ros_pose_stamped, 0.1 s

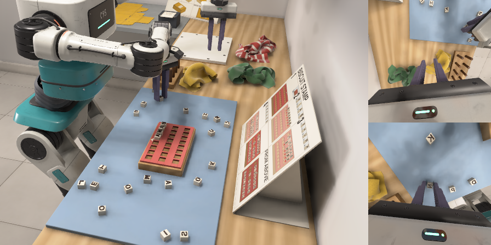R 325 80 32, 0 -1 -100, -60 -80 0, 27. L 502 226 202, 0 0 -100, -97 -23 0, 27. Base. Camera 602 -1035 664, -13 83 -55, 98 19 5
right_pose: {position: {x: 0.3248, y: 0.0801, z: 0.0322}, orientation: {x: 0.949, y: -0.315, z: 0.003, w: 0.002}}
right_gripper: {position: 0.0271}
left_pose: {position: {x: 0.5016, y: 0.2261, z: 0.2016}, orientation: {x: 0.783, y: -0.622, z: 0.001, w: 0.000}}
left_gripper: {position: 0.0271}
base: {forward: 0.0000, left: 0.0000, turn_left: 0.000}

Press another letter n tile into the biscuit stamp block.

right_pose: {position: {x: 0.3245, y: 0.0799, z: 0.0324}, orientation: {x: 0.949, y: -0.315, z: 0.003, w: 0.002}}
right_gripper: {position: 0.0001}
left_pose: {position: {x: 0.5015, y: 0.2261, z: 0.2017}, orientation: {x: 0.783, y: -0.622, z: 0.001, w: 0.000}}
base: {forward: 0.0001, left: 0.0001, turn_left: 0.000}
